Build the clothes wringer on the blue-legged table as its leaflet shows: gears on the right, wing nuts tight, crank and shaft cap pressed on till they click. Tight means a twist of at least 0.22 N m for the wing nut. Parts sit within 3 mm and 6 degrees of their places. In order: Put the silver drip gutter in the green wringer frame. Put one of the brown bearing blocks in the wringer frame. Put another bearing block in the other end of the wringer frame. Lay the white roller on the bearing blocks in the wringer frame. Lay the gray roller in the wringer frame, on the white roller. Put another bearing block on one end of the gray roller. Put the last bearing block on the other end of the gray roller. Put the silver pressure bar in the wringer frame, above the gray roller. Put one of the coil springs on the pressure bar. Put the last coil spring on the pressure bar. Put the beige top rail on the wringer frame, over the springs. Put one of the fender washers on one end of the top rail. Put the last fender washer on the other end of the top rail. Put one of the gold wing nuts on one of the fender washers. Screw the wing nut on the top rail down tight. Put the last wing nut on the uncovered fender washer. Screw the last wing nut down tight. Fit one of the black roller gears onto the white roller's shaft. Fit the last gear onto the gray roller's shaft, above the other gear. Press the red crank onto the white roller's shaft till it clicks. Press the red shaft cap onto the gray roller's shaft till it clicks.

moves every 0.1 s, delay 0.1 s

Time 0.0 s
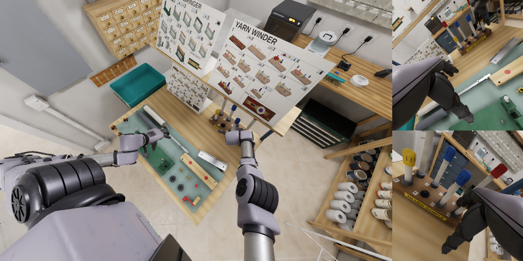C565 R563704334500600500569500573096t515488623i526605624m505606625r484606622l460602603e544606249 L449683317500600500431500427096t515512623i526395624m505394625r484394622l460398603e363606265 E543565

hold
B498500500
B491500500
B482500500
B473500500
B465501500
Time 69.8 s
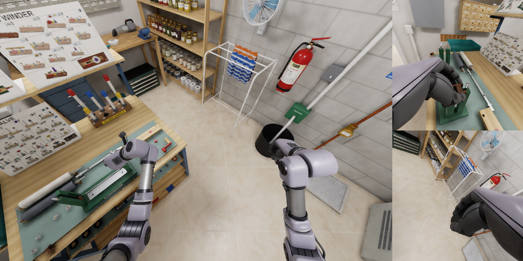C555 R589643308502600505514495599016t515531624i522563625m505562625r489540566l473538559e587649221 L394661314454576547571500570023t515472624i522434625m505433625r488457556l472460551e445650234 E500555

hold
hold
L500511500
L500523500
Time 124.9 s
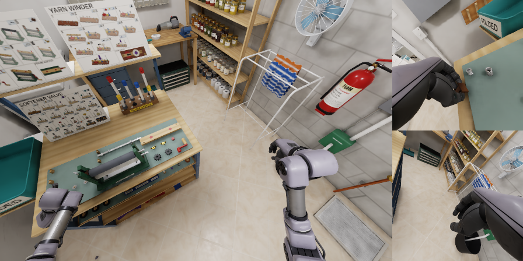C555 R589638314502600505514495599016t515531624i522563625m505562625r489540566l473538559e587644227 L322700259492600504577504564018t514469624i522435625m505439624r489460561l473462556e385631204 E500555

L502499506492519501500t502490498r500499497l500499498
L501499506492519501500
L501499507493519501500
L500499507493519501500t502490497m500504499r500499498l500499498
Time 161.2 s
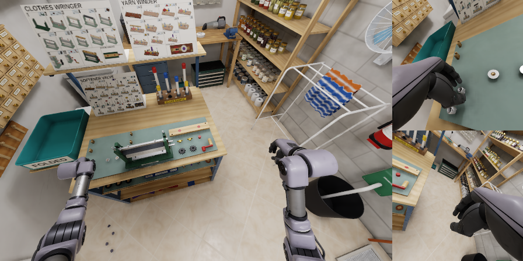C555 R592640314502600505514495599016t515531624i522563625m505562625r489540566l473538559e590647226 L339703321500600500570500429028t515474625i522432626m505432626r489460566l473463559e400633238 E500555

hold
hold
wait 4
L499500500
hold
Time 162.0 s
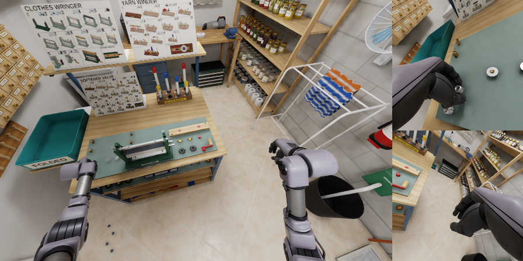C555 R592640314502600505514495599016t515531624i522563625m505562625r489540566l473538559e590647226 L339705321500600500570500429028t515474625i522432626m505432626r489460566l473463559e401633240 E500555

hold
hold
Lt500497500i500503500m500502500
Lt500494500i499506500m500506500
Lt500494500i499507500
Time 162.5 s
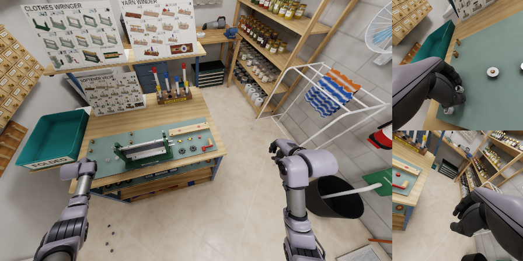C555 R592640314502600505514495599016t515531624i522563625m505562625r489540566l473538559e590647226 L338705321500600500570500429027t515474625i522432626m505432626r489460566l473463559e401633240 E500555

Lt500495500i499507500m500506500
Lt500495500i499507500m500506500
Lt500495500i499507500m500506500
Lt501500499i500502499m500506499
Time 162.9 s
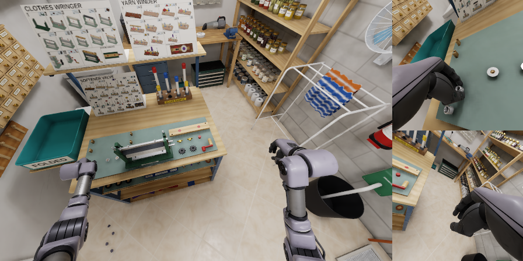C555 R592640314502600505514495599016t515531624i522563625m505562625r489540566l473538559e590647226 L338705321500600500570500429012t514467625i522440626m505440626r489460566l473463559e401633240 E500555

L500500499t501494498i500504498m500502498
Lt501489497i500505498m500502498r500500497l500500498
hold
L500497501r500500497l500500497
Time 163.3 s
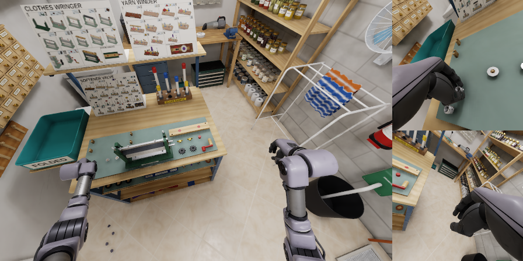C555 R592640314502600505514495599016t515531624i522563625m505562625r489540566l473538559e590647226 L338705320500600500570500429010t515467625i521442626m505442625r489460565l473463559e401633240 E500555

L500486501t501492498m500504499r500500497
L502473502i500506498l500500498
L511464507m500504498r500500497l500500498
L522461513501502499500
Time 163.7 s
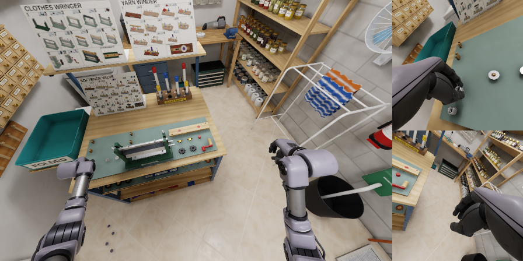C555 R592640314502600505514495599016t515531624i522563625m505562625r489540566l473538559e590647226 L339699321500600500570500429010t514466625i521442626m505441626r489460561l473463556e399633236 E500555

L532461517501504498500r500499498l500499498
L535463518501506498500
L537464519500509498500
L539462519500511498500r500499499l500499499
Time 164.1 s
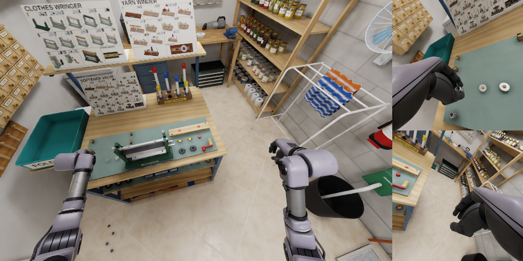C555 R592640314502600505514495599016t515531624i522563625m505562625r489540566l473538559e590647227 L350683327501600501567500425010t514466625i521443626m505441625r488459558l473462553e398635233 E500555

L539461518500512498500
L538462517499513499500
L537463519498512500500
L538463521498511500500
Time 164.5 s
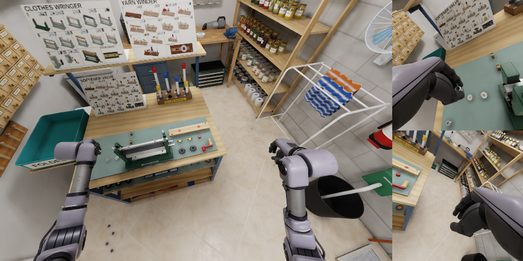C555 R592640314502600505514495599016t515531624i522563625m505562625r489540566l473538559e590647227 L366668334502600501554499416010t514466625i521443626m505441625r488458558l473461553e401635236 E500555

L539465521498509501500
L542469519498507501500
L548479512499507501500
L551490503500509501500
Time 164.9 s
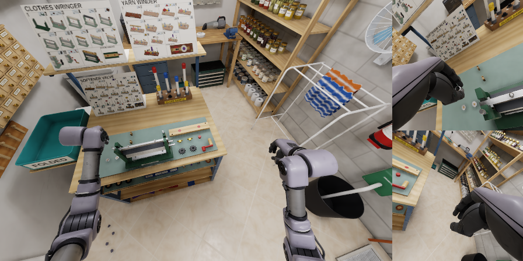C555 R592640314502600505514495599016t515531624i522563625m505562625r489540566l473538559e590647227 L382653342501600498542498409010t514466625i521443626m505441625r488458558l473461552e410634247 E500555

L549503491500511500500
L544511485501512500500
L529520487501508500500
L513524493501504499500
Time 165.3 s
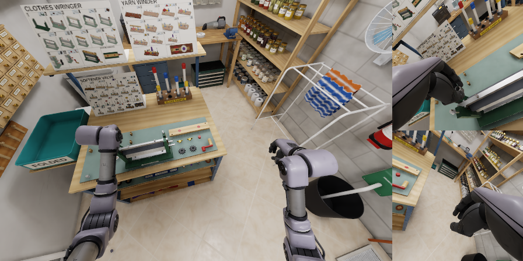C555 R592640314502600505514495599016t515531624i522563625m505562625r489540566l473538559e590647227 L402652340499600499528499404010t514466625i521443626m505441625r488458558l473461552e422640246 E500555

L504517498
L500506500
hold
hold
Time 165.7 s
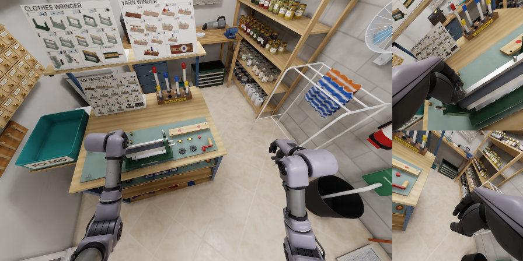C555 R592640314502600505514495599016t515531624i522563625m505562625r489540566l473538559e590647227 L406659339500600500525500403010t514466625i521443626m505441625r488458558l473461552e424643242 E500555

L499500502499500499500
L499500503498500499500
L499500503
hold
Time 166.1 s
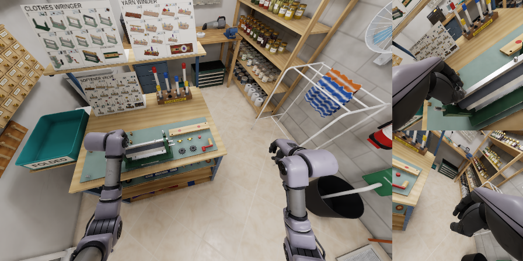C555 R592640314502600505514495599016t515531624i522563625m505562625r489540566l473538559e590647227 L406659339501600499525498403010t514466625i521443626m505441625r488458558l473461552e424642243 E500555

L500504500
L500508500
L500511500
L500510500
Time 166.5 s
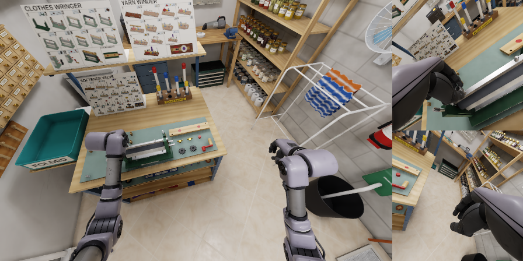C555 R592640314502600505514495599016t515531624i522563625m505562625r489540566l473538559e590647226 L406661340501600498525498403010t514466625i521443626m505441625r488458558l473461552e424643243 E500555

L500506499
L499502500
hold
L500500500
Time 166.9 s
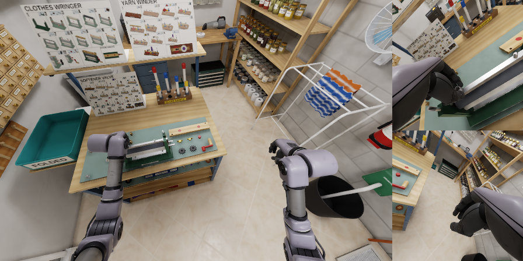C555 R592640314502600505514495599016t515531624i522563625m505562625r489540566l473538559e590647226 L406663339501600498525498403010t514466625i521443626m505441625r488458558l473461552e424643242 E500555

L500500500t502493498i500503499m500502499
Lt501498500i500501500m500501500
Lt500501500i500499500m500499500
hold
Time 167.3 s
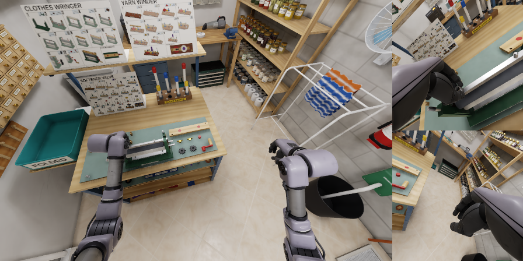C555 R592640314502600505514495599016t515531624i522563625m505562625r489540566l473538559e590647226 L406664339501600498525498403010t515467625i521442626m505441625r488458558l473461552e424643242 E500555

Lt500501500i500499500m500499500
Li500499500m500499500
Lt500503500i500497500m500497500
Lt500506500i501492500m500493500r500501502l500501502
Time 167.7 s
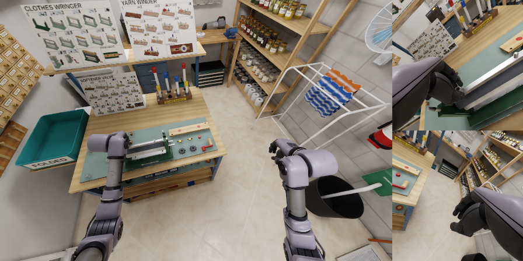C555 R592640314502600505514495599016t515531624i522563625m505562625r489540566l473538559e590647226 L406663339501600498525498403014t515469625i521441626m505440625r488458558l473461552e424643242 E500555

Lt500504500m500495500r500501505l500501504
Lt500502499r500501506l500501505
Li500499499r500501505l500501504
Lr500501503l500500503
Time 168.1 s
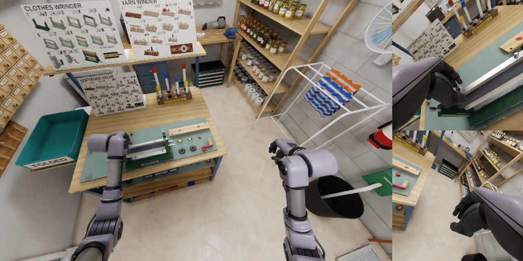C555 R592640314502600505514495599016t515531624i522563625m505562625r489540566l473538559e590647226 L406663340501600498525498403025t514473625i522433626m505434625r489459562l473462556e424643242 E500555

L500498500
L500486500r500500501l500500501
L498473500r500500501
L491466495500497500500
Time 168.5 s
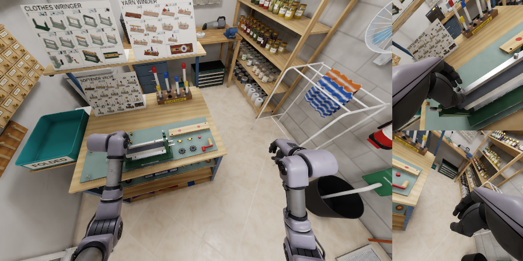C555 R592640314502600505514495599016t515531624i522563625m505562625r489540566l473538559e590647226 L406661339501600498525498403025t514473624i522434625m505434625r489460565l473462559e424643243 E500555

L482465487501494500500t501502500i500498500m500498500
L470473478501492500500
L460485473501491501500t500501500
L455502476501493501500
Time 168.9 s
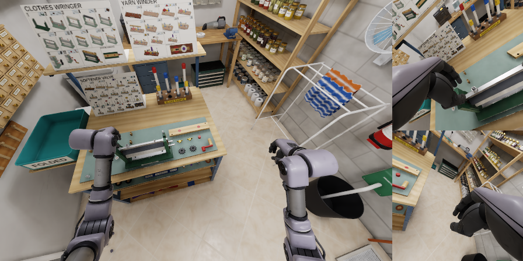C555 R592640314502600505514495599016t515531624i522563625m505562625r489540566l473538559e590647226 L398648335501600500532500405028t515475624i522432625m505432625r489460566l473462560e415640241 E500555

L454515481501495500500
L454525484501497500500
L456529486
L457532484501499500500
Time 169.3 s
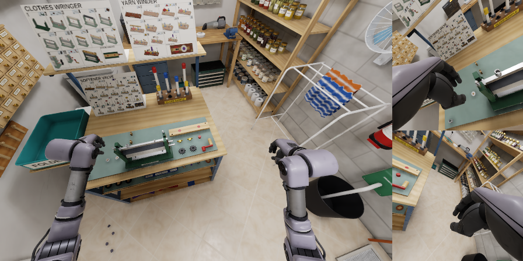C555 R592640314502600505514495599016t515531624i522563625m505562625r489540566l473538559e590646226 L379652326500600501539501408028t515475624i522432625m505432625r489460566l473462560e396635227 E500555

L458532482501498500500
L459532480500497500500
L460532480499497500500
L460533481499497500500
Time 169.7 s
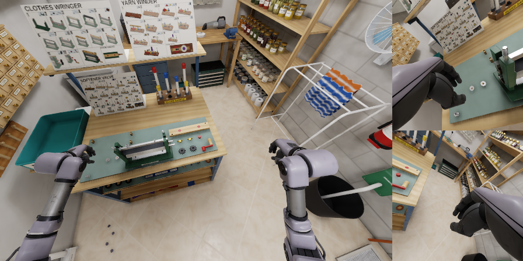C555 R592640314502600505514495599016t515531624i522563625m505562625r489540566l473538559e590646226 L362666319500600501542501409028t515475624i522432625m505432625r489460566l473462560e385629215 E500555

L459535482499497500500
L461534483500497500500
L461533482500497500500
L463531481500497501500
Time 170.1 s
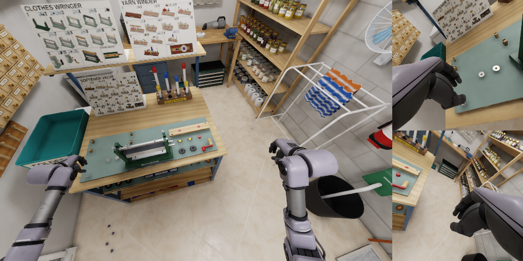C555 R592640314502600505514495599016t515531624i522563625m505562625r489540566l473538559e590646226 L345680311501600500546499411028t515475624i522432625m505432625r489460566l473462560e382626212 E500555

L469525483500497501500
L483515489500497501500
L494505496
hold
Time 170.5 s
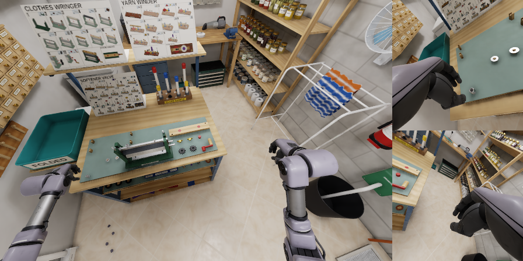C555 R592640314502600505514495599016t515531624i522563625m505562625r489540566l473538559e590647226 L333690304500600500549500413028t515475624i522432625m505432625r489460566l473462560e382626212 E500555

hold
hold
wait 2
L501500501
hold
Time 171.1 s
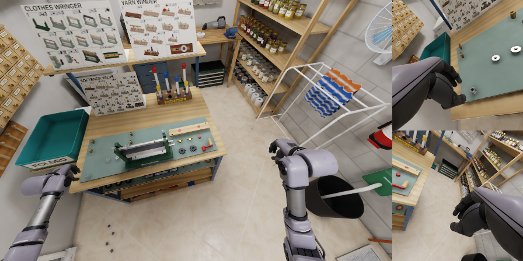C555 R592640314502600505514495599016t515531624i522563625m505562625r489540566l473538559e590647226 L333690304500600500550500413028t515475624i522432625m505432625r489460566l473462560e382626212 E500555

hold
hold
L503510504
L506520507
L508526508
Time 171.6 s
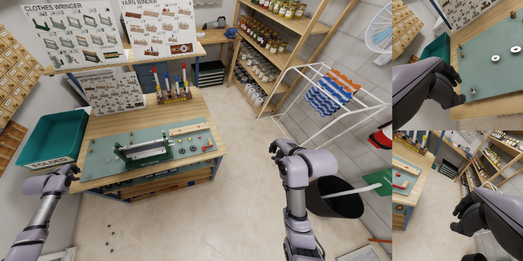C555 R592640314502600505514495599016t515531624i522563625m505562625r489540566l473538559e590647227 L333692305500600500550500413028t515475624i522432625m505432625r489460566l473462560e383627213 E500555

L506525506
L503523503
L502519501
L501512500
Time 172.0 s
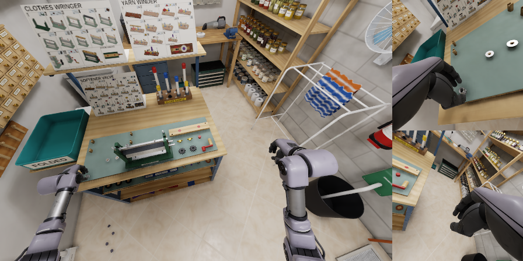C555 R592640314502600505514495599016t515531624i522563625m505562625r489540566l473538559e590647226 L336702308500600500550500413028t515475624i522432625m505432625r489460566l473462560e390632220 E500555

L500504500
hold
hold
hold
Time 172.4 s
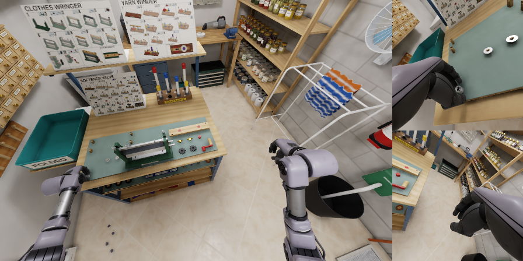C555 R592640314502600505514495599016t515531624i522563625m505562625r489540566l473538559e590647226 L336705308500600500550500413028t515475624i522432625m505432625r489460566l473462560e391633222 E500555

hold
Lt500497500i500502500m500504500
Lt500495500i500504500m500505500
Lm500505500
Lt500496500i500504500m500505500
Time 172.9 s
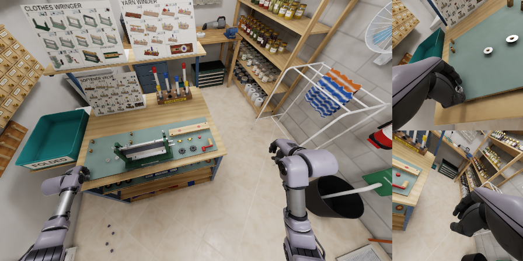C555 R592640314502600505514495599016t515531624i522563625m505562625r489540566l473538559e590647226 L336705308500600500550500413021t515471624i522434625m505436625r489460566l473462560e391633222 E500555

Lt500497500i500504500m500505500
Lt500497500i500504500m500505500
Lt500497500i500504500m500506499
Lt500501500i500504500m500501499
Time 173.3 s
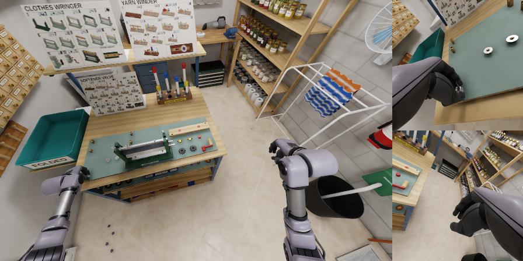C555 R592640314502600505514495599016t515531624i522563625m505562625r489540566l473538559e590647226 L336705308500600500550500413013t515468624i522439625m505441626r489460566l473462560e391633222 E500555

Li500504500
Li500504500
Lt500496500i500500499m500501500
Lt501492498i500501499m500503499r500500498l500500498
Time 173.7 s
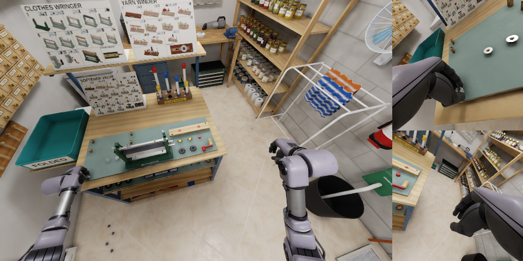C555 R592640314502600505514495599016t515531624i522563625m505562625r489540566l473538559e590647226 L336705308500600500550500413013t515470624i521443625m505442625r489460566l473462560e391633222 E500555

L500493500500501500500t501494499i500499500m500502500r500500497
L501479500i500501500m500503499r500500497l500500497
L509469502500503501500r500500497
L524467504499506502500t500497499i500503499r500499498l500499498
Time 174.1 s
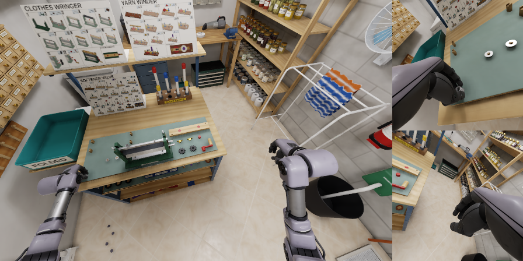C555 R592640314502600505514495599016t515531624i522563625m505562625r489540566l473538559e590647226 L336699308499600500549500413011t515467624i521441625m505442625r489460563l473462557e389632219 E500555

L539469505498509503500t500495498m500504498r500499498
L548472504498511504500r500499498l500499498
L551474502498511504500t500493498i500503499m500504498r500499498
L552475500499511503500r500499498l500499498
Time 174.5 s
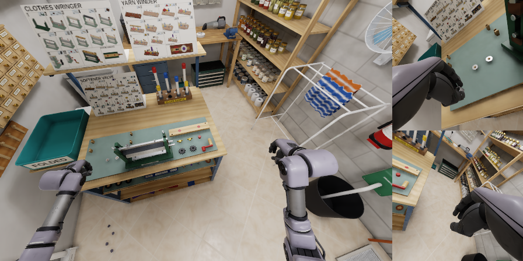C555 R592640314502600505514495599016t515531624i522563625m505562625r489540566l473538559e590647226 L352687309493600498537501407010t515467624i521442625m505442625r488459560l473461555e386631210 E500555

L552474499500511502500m500504499r500499498
L551476498501511500500
L551476499502511499500l500500499
L552475500502512499500
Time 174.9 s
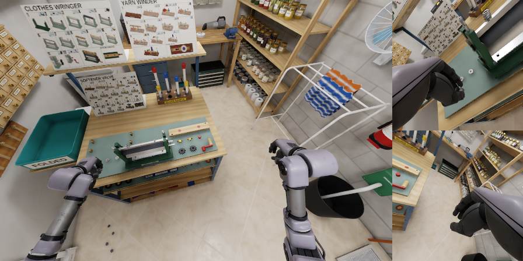C555 R592640314502600505514495599016t515531624i522563625m505562625r489540566l473538559e590647227 L373676309490600500522502403010t515467624i521443625m505442625r488458558l472460553e387632204 E500555

L551475503502512498500
L550476507502512498500
L547478515501512498500
L547480523499513499500m500505498
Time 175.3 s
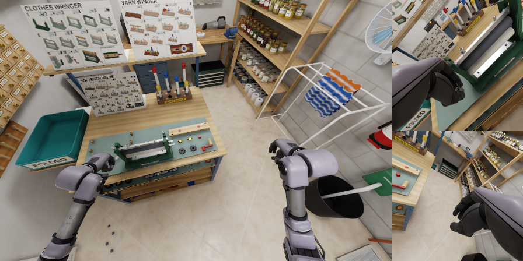C555 R592640314502600505514495599016t515531624i522563625m505562625r489540566l473538559e590647227 L394666311492600505506506400010t515467624i521443625m505442625r488458558l472461552e393637204 E500555

L545483531497512499500
L543487535496511499500
L542489536496510499500
L543489536496509498500
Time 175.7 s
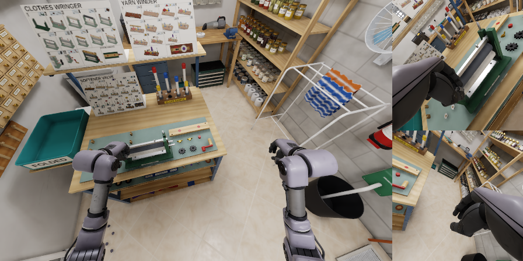C555 R592640314503600505514495599016t515531624i522563625m505562625r489540566l473538559e589647227 L413659323494600502489502401010t515467624i521443625m505442625r488458558l472461552e413647223 E500555

L543488536497508498500
L541488534498507498500
L542490534499506498500
L541492534501505498500
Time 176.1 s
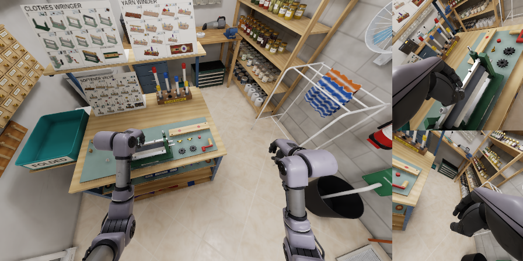C555 R592640314503600505514495599016t515531624i522563625m505562625r489540566l473538559e589647227 L431655338497600499477498403010t515467624i521443625m505442625r488458558l472461552e435645244 E500555

L532501527501503498500
L518515516501502498500
L506519505
L501512500
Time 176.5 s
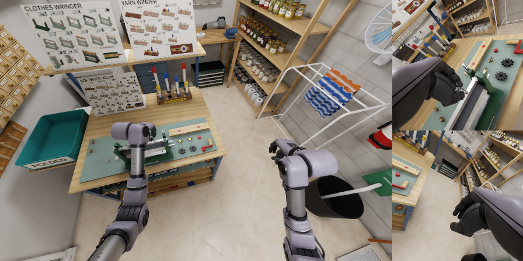C555 R592640314502600505514495599016t515531624i522563625m505562625r489540566l473538559e589647226 L442657347500600499473499404010t515467624i521443625m505442625r488458558l472461552e446640252 E500555

hold
Lt500494499i500502500m500506497
L500500500
L500501501
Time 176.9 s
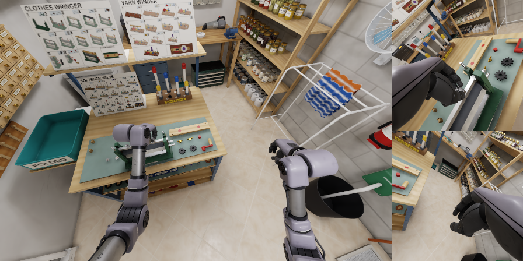C555 R592640314502600505514495599016t515531624i522563625m505562625r489540566l473538559e590647226 L442659347500600500473500404010t515468624i521443625m505443625r488458558l472461552e447641252 E500555

L501501503500500501500
L501501503
L501500502
L500502500
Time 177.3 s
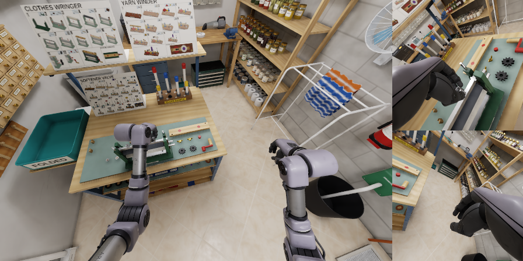C555 R592640314502600505514495599016t515531624i522563625m505562625r489540566l473538559e590647226 L443659348499600500473500404010t515468624i521443625m505443625r488458558l472461552e447640252 E500555

L500506500
L500510500
L500511500
L499508500
